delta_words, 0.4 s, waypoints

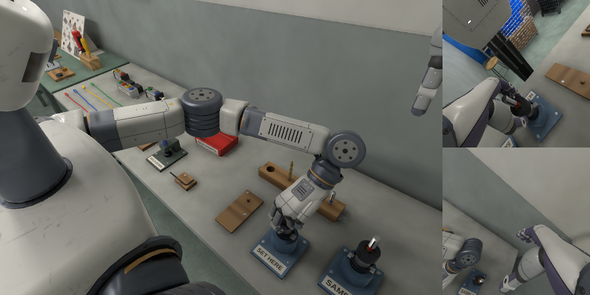R 273 189 308, 0 100 0, 71 0 71, 96, tips 15 -12 123, 21 106 124, 4 106 125, -13 107 122, -28 104 102. L 116 547 336, 0 100 -1, 90 0 45, 35, tips 18 -20 124, 24 -73 126, 5 -67 125, -10 -42 56, -22 -42 51. Camera 674, -6 66 75, 100 8 0

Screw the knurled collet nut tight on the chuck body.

R away 1 L away 2 tipaway 0 open 22t498509500i500492500m501484500r500502505l500502505
